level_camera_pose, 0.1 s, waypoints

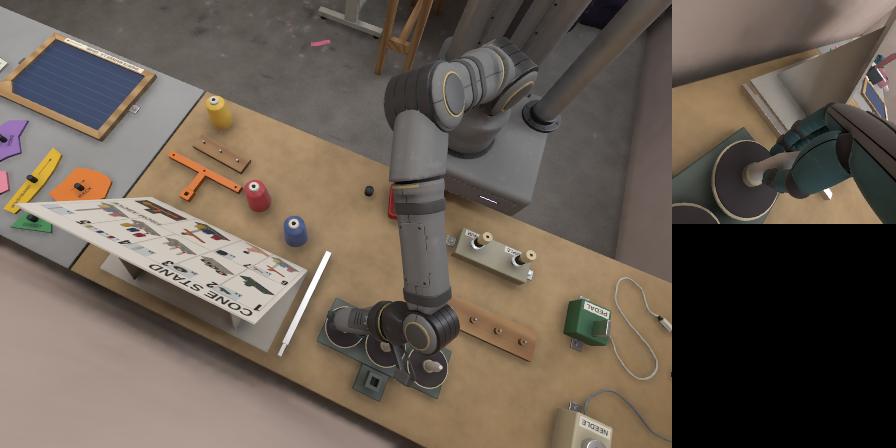R 55 684 48, 0 100 0, -97 1 25, 12, tips 11 26 104, 18 51 105, 3 52 105. Base. Camera 761, 5 93 36, 100 -5 0
R514671262500600500403501525012t500500500i500500500m500500500 B500500500

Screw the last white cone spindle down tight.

R514671262500600501423500564000t502509498i500496499m500497499 B501500500
